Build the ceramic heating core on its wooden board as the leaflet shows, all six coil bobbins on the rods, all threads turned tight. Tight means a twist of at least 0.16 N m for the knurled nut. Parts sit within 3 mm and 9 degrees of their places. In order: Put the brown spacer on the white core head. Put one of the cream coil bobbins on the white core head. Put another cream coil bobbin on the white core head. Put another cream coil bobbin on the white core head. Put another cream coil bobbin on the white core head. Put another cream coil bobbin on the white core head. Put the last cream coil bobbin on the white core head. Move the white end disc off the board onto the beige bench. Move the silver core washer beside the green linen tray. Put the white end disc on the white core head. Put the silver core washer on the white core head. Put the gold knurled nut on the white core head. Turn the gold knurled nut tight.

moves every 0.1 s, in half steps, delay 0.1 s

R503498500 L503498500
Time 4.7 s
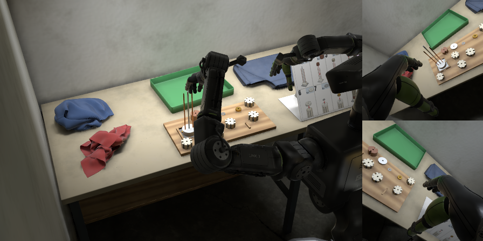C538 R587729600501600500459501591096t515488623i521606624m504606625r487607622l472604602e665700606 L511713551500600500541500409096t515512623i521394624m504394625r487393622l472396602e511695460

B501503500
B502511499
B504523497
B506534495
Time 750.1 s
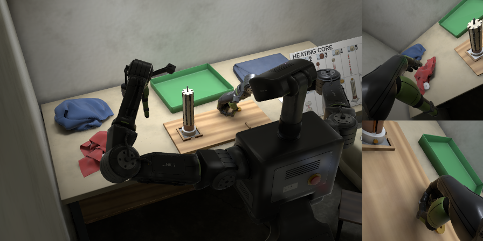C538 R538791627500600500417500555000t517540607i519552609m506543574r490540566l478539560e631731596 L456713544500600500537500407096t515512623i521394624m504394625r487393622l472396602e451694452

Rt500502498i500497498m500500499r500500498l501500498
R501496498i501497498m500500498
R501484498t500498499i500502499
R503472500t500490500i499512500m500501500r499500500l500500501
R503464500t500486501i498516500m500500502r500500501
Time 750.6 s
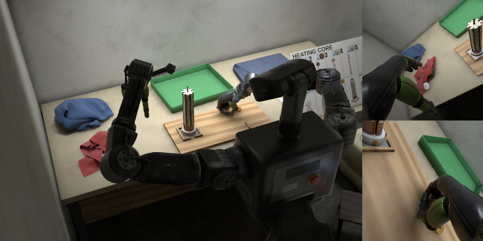C538 R537789627500600500417500555000t517539606i519552607m506543572r490540565l479539558e631730596 L456713544500600500537500407096t515512623i521394624m504394625r487393622l472396602e451694452

R504462498t500489500i498516500
R504464498t500492501r500500501
R501468498t499496500
R501480498
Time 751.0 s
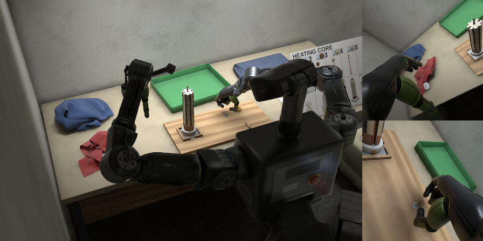C538 R538781627500600500417500556017t517525607i517570607m506543574r490540566l479539559e632727596 L456713543500600500537500407096t515512623i521394624m504394625r487393622l472396602e451694452

hold
hold
hold
R503516500
R503532500
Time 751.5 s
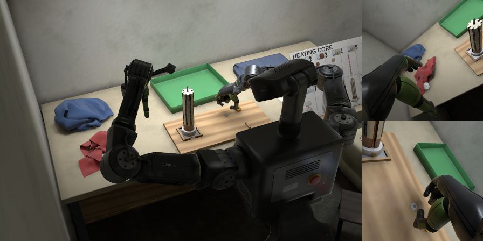C538 R538781627500600500417500555018t516524607i517570607m506543574r490540566l479539559e632727596 L456713544500600500537500407096t515512623i521394624m504394625r487393622l472396602e451694452

R502540497
R502538497e497510500
R503530500e494508501
R503518500
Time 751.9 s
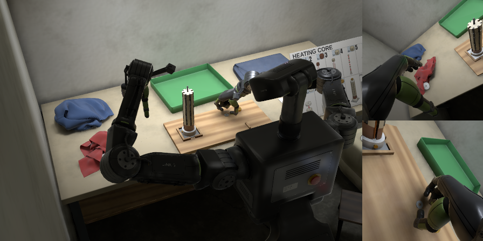C538 R538789627500600500417500555018t516524607i517570607m506543574r490540566l479539559e632730596 L456713544500600500537500407096t515512623i521394624m504394625r487393622l472396602e451694452

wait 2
R503498500
hold
Rt501505500i500495500
hold
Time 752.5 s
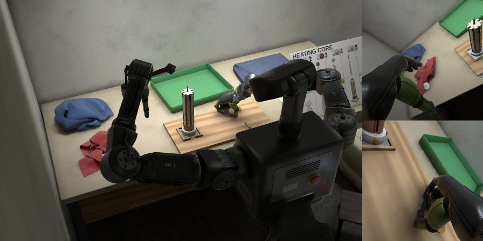C538 R538791627500600500417500555018t516524607i517570607m506543574r490540566l479539559e632731596 L456713544500600500537500407096t515512623i521394624m504394625r487393622l472396602e451694452

hold
Ri501495500
Rt500501500
Rt500501500i500495501
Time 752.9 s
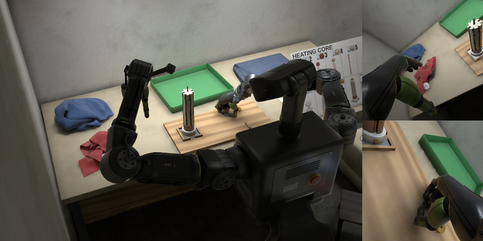C538 R538791627500600500417500555010t517529607i518564608m506543574r490540566l479539559e632731596 L456713544500600500537500407096t515512623i521394624m504394625r487393622l472396602e451694452

Rt500503499i500495500
Rt500504500i500495500
Rt500504500i501494500
Rt500503500i500495500
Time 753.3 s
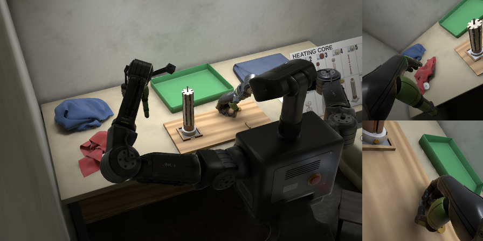C538 R538791627500600500417500555004t517532606i518558608m506543574r490540566l479539559e632731596 L456713544500600500537500407096t515512623i521394624m504394625r487393622l472396602e451694452

Rt500503500i501495500
Rt500503500i501495500
Rt500503500
Rt500501499i500498499
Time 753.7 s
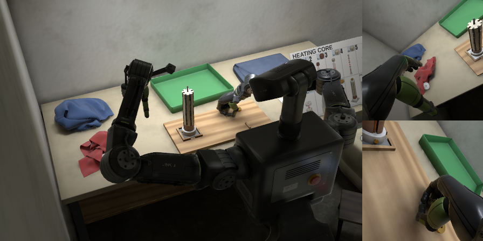C538 R538791627500600500417500555000t517535607i519553608m506543574r490540566l479539559e632731596 L456713544500600500537500407096t515512623i521394624m504394625r487393622l472396602e451694452

Rt501503498i501496497m500500497r500500497l500500497
Rt501504498l501500497
Rm500500497r500500497
Rt500501500i500499500m500500497r500500497l501501498
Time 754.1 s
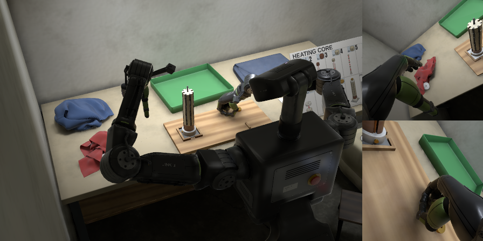C538 R538791627500600500417500555000t518538605i520550607m506543571r490540563l479539557e632731596 L456713544500600500537500407096t515512623i521394624m504394625r487393622l472396602e451694452

Rt500501500m500500497r500500497l500500498
R503496500l500500498
R503486500t500498500i499504500m499500500r500501500l501500500
R503472500t499493499i498513501m500500504r500500503l500500502
R501464498t499489500i497518501m500500505r500500504l500500503
